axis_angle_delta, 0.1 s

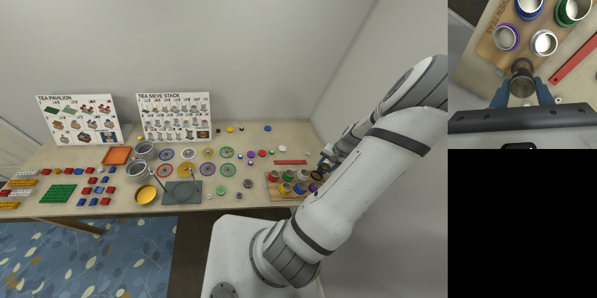R 458 -275 103, 0 0 -100, 61 79 0, 43. Base. Head 8 51. Camera -1 161 731, 62 9 -78, 14 -99 0

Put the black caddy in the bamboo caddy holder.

position: 0.0 0.0 -0.5; rotation: 0.13 -0.69 -0.71 0.4; gripper: 3.2
base: 0.0 0.0 0.0
